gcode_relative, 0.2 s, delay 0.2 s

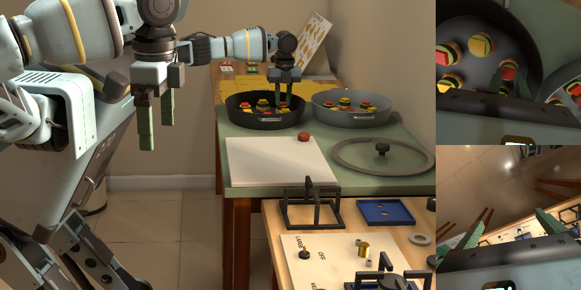R 339 -365 311, 0 0 -100, 0 100 0, 110. L 466 692 50, -1 0 -100, 96 27 -1, 26. Base. Camera 606 -1213 629, -18 91 -36, 98 19 0

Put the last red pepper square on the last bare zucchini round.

T2 G91 G1 X0.0 Y0.0 Z0.0 A0.0 B0.0 C0.0 S40.9
